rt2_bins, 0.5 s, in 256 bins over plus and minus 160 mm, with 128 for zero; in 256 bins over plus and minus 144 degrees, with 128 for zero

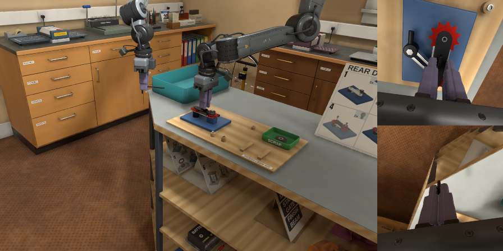R 490 -225 992, 0 0 -100, -85 -52 0, 4. L 381 2 950, 0 0 -100, 100 0 0, 14. Base. Camera 1254 641 1409, -69 -56 -46, -65 76 4

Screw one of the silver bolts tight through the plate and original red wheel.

0 128 128 128 128 128 128 255 161 175 136 128 128 158 209 128 128 128
